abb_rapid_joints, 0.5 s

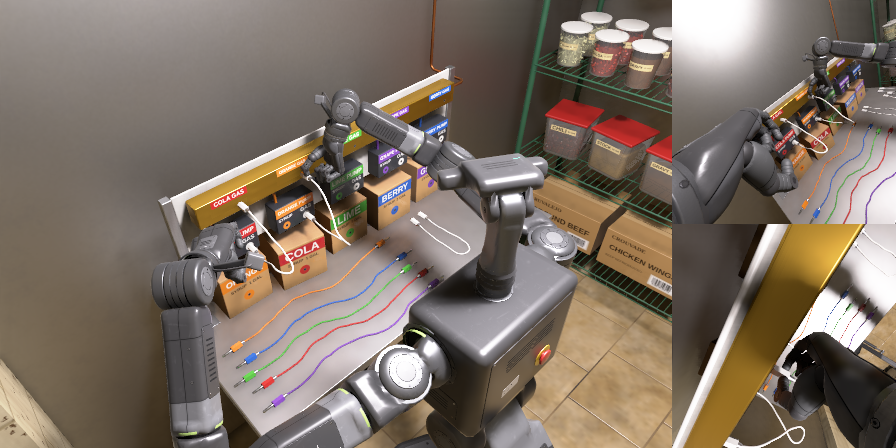R joints 97 14 -58 60 86 -101 144, 588 -18 350, 18 83 -52, 1 -53 -85, 2, tips 17 35 106, 18 58 108, 7 45 63, -11 43 56, -22 42 51. L joints 114 87 -62 110 124 -73 8, 337 309 459, 21 -43 -88, -78 47 -41, 18, tips 17 -24 106, 17 -70 108, 6 -44 74, -10 -40 66, -22 -40 59. Torso joints 311. Base. Camera -322 581 1103, 61 -46 -64, -64 -77 -6
T_ROB_R: MoveAbsJ [97.5,14.5,-58.5,59.7,86.2,-100.7,144.0], vmax, fine, tool0;
T_ROB_R: g_MoveTo 2.2;
T_ROB_R: Set_thumb [16.9,34.5,106.1];
T_ROB_R: Set_index [18.3,58.0,108.3];
T_ROB_R: Set_middle [6.8,45.4,63.3];
T_ROB_R: Set_ring [-10.5,43.0,56.0];
T_ROB_R: Set_little [-22.1,41.5,50.6];
T_ROB_L: MoveAbsJ [113.9,87.4,-61.9,110.4,123.9,-73.5,7.6], vmax, fine, tool0;
T_ROB_L: g_MoveTo 17.8;
T_ROB_L: Set_thumb [16.6,-23.9,106.0];
T_ROB_L: Set_index [16.9,-69.7,107.9];
T_ROB_L: Set_middle [6.2,-43.7,74.0];
T_ROB_L: Set_ring [-9.9,-40.2,66.2];
T_ROB_L: Set_little [-21.9,-39.5,59.1];
Set_torso [311.3];
Set_base [0.0,0.0,0.0];

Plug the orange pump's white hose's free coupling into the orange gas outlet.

T_ROB_R: MoveAbsJ [98.1,13.1,-58.7,56.2,85.6,-100.2,142.0], vmax, fine, tool0;
T_ROB_R: g_MoveTo 0.0;
T_ROB_R: Set_thumb [20.4,58.3,89.7];
T_ROB_R: Set_index [24.3,33.1,87.8];
T_ROB_R: Set_middle [6.8,45.4,63.4];
T_ROB_R: Set_ring [-10.0,42.5,56.2];
T_ROB_R: Set_little [-21.3,41.2,51.0];
T_ROB_L: MoveAbsJ [113.7,87.3,-62.0,110.2,123.9,-73.4,7.4], vmax, fine, tool0;
T_ROB_L: g_MoveTo 18.1;
T_ROB_L: Set_thumb [16.5,-23.8,105.9];
T_ROB_L: Set_index [16.9,-70.0,108.2];
T_ROB_L: Set_middle [6.2,-43.7,73.6];
T_ROB_L: Set_ring [-10.0,-40.0,65.8];
T_ROB_L: Set_little [-21.7,-39.6,59.2];
Set_base [0.1,0.0,0.0];
